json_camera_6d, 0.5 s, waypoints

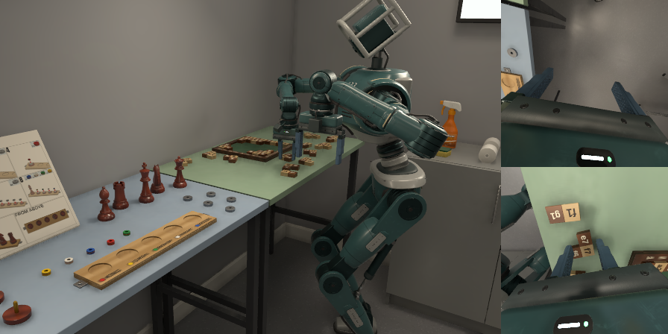R 146 -42 1794, -1 95 32, -94 -12 32, 43. L 192 -30 1266, -2 95 30, 84 18 -51, 110. Base. Camera 1373, 2 -95 -31
{"right": {"position": [0.146, -0.042, 1.794], "rotation": [-0.339, 0.294, -0.894, -0.941, -0.118, 0.318], "gripper": 0.043}, "left": {"position": [0.192, -0.030, 1.266], "rotation": [0.543, -0.246, 0.803, 0.840, 0.177, -0.514], "gripper": 0.110}, "base": [0.000, 0.000, 0.000]}

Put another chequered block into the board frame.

{"right": {"position": [0.146, -0.006, 1.808], "rotation": [-0.333, 0.291, -0.897, -0.943, -0.115, 0.313], "gripper": 0.043}, "left": {"position": [0.192, -0.030, 1.266], "rotation": [0.543, -0.246, 0.803, 0.840, 0.177, -0.513], "gripper": 0.110}, "base": [0.000, 0.000, 0.000]}
